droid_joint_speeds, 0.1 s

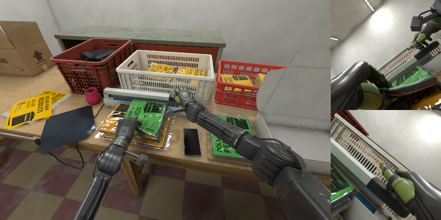R joints 68 5 -80 52 -1 -28 74, 734 49 875, 57 19 -80, 75 27 60, 0, tips 64 96 80, 23 80 105, 5 86 111, -13 78 106, -31 68 91. L joints -3 12 -6 119 -13 -29 23, 531 217 874, 78 0 -63, -63 1 -78, 0, tips 16 -39 125, 25 -49 125, 7 -50 126, -10 -43 56, -22 -42 51. Torso joints 366. Base. Head 10 40. Camera 102 15 1345, 76 13 -64, 17 -99 0

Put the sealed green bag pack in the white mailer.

[0.00, 0.00, 0.00, 0.00, 0.00, 0.00, 0.00, 1.00, 0.000, 0.000, 0.000, 0.000, 0.000, 0.000, 0.000, 0.000, 0.000, 0.000, 0.000, 0.000, 0.000, 0.000, 0.000, 0.00, 0.00, 0.00, 0.00, 0.00, 0.00, 0.00, 1.00, 0.000, 0.000, 0.000, 0.000, 0.000, 0.000, 0.000, 0.000, 0.000, 0.000, 0.000, 0.000, 0.000, 0.000, 0.000, 0.000, 0.000, 0.000, 0.00, 0.00, 0.00]
